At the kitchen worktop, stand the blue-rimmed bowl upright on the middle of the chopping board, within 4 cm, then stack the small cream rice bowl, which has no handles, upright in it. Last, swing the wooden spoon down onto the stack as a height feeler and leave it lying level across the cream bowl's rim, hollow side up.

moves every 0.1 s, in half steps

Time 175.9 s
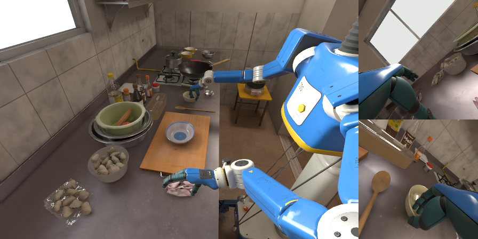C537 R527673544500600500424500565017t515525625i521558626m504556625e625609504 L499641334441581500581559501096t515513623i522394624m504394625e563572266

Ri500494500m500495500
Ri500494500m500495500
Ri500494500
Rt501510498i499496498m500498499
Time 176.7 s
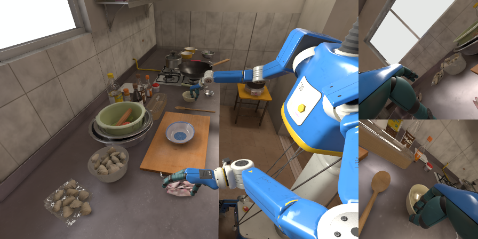C537 R527673544500600500424500565002t516532624i521549625m504549625e625609504 L499641335441581500581559501096t515513623i522394624m504394625e563572266

Rt502518493i498487494
Rt501518493i498487494
Rt501515495i499490496
Rt501509498i500494498m500498499
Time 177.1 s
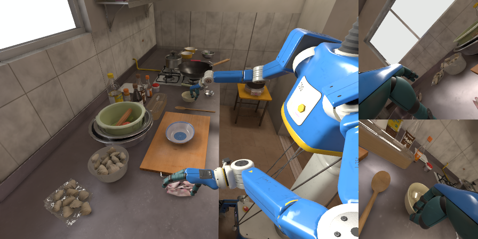C537 R527673544500600500424500565000t516533624i522548625m504548624e625609504 L499641335441581500581559501096t515513623i522394624m504394625e563572266

Rt500503499i498497499m500499500
Rt499501500i498499500
R501490498t500499500i499503501m500502500
R503480499t500498500i499507501m500504500
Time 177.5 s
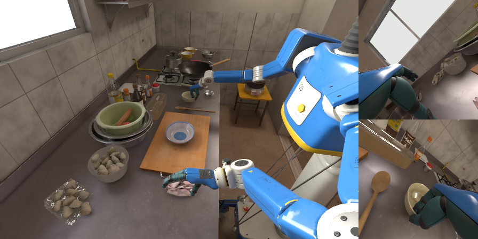C537 R527673544500600500424500565004t515531624i520549625m504549624e625609504 L499641335441581500581559501096t515513623i522394624m504394625e563572266

R503474499t500492499i500514499m500515500
R503474499t500478499i500528500m500527501
R500474500t500463498i500532500m500535501
R500476500t500464499i501540500m500536501
